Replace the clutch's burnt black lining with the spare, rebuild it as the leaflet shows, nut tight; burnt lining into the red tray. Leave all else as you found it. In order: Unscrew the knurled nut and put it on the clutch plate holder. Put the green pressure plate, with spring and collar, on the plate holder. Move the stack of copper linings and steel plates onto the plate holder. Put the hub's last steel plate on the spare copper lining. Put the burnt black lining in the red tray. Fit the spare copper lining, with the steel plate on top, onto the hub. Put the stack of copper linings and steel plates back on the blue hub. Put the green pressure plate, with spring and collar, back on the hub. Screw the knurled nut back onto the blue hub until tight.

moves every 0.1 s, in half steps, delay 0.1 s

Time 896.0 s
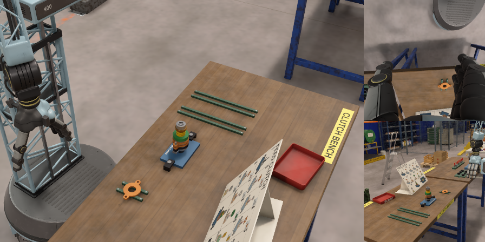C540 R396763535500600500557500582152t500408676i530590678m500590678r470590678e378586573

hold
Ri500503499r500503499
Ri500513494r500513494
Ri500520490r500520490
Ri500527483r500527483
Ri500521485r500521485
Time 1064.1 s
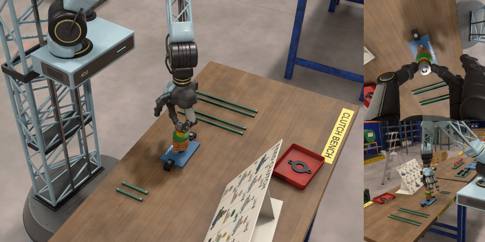C540 R504774580499600501443498582026t500474676i530595676m500524678r470594676e485625660

R501500503501524498500
R501500503500524500500
R500500500500492500500
R502500501500482500500
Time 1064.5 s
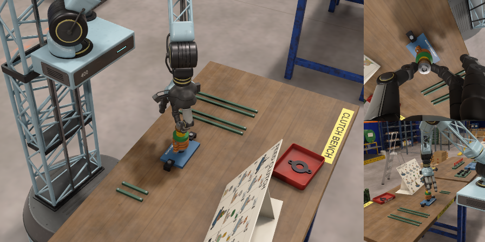C540 R504774580499600502461498592027t500474676i530595676m500524678r470594676e487628664

hold
hold
hold
R500500500
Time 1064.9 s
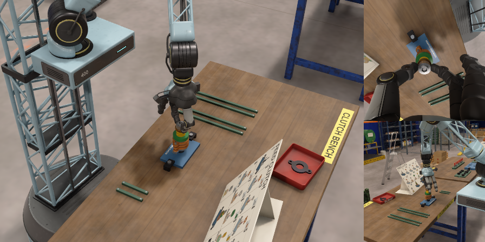C540 R504774580499600501454498589027t500474676i530595676m500524678r470594676e487628663

hold
hold
hold
R500500500500500500500
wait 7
Rt500518494m500473489
R502500501500498500500t500508498m500488497
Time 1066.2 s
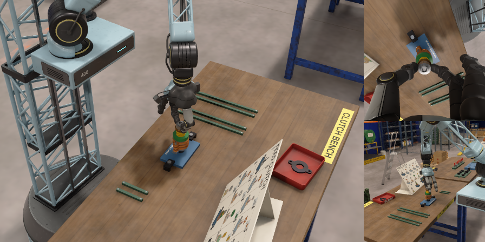C540 R504774580499600501454498589027t500474676i530595676m500524678r470594676e487627663

Rt500499500m500500501
Rm500501500
hold
Rt500500499m500500499
Rt500498499m500501499
R500498500t500494500i500507497m500505500r500507497
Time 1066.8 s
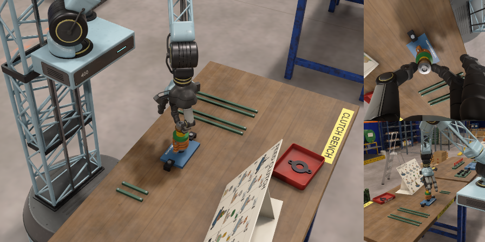C540 R504774580499600501453498588032t500472676i530595676m500527678r470594676e487627663

R500484500t500490500i500517491m500510500r500518490
R500468500t500489500i500517490m500511500r500520488
R500450500t500489500i500515490m500511500r500518488
R500436500t500489500i500513490m500511500r500513491
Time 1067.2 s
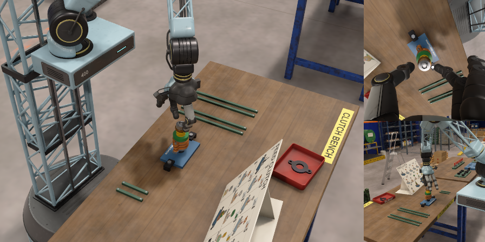C540 R504770580499600501453498588052t500462676i530611668m500537678r470612666e485626664

R500426500i500511491r500509493e476488544
R499422502i500508494r500505496e496508562
R501426503e500512558
R502434501i500502498r500503497e491502539
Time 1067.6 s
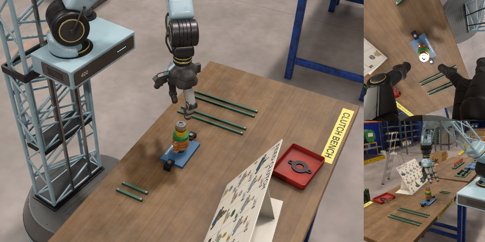C540 R504753580499600501453498588069t500453676i530624658m500545678r470622659e479623672

R499452497r500502498e493500524
R499468497e500506519
R500484500r500503497e505508512
Rr500503497
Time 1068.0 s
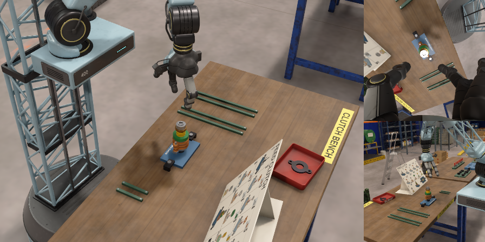C540 R504744580499600501453498588070t500453676i530624657m500546678r470623659e478623679

hold
hold
hold
hold
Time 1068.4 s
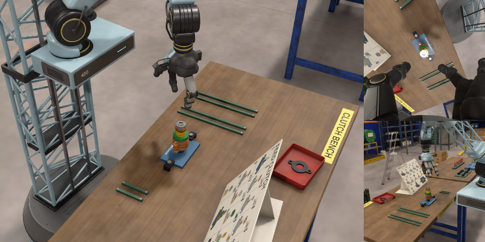C540 R504744580499600501453498588070t500453676i530624657m500546678r470623659e478624679

hold
hold
hold
hold
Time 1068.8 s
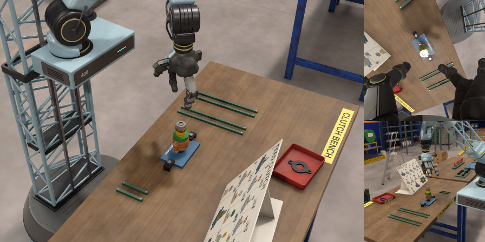C540 R504744580499600501453498588070t500453676i530624657m500546678r470623659e478624679

hold
hold
hold
hold
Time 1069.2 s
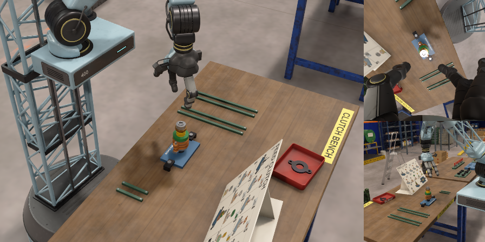C540 R504744580499600501453498588070t500453676i530624657m500546678r470623659e478624679

done
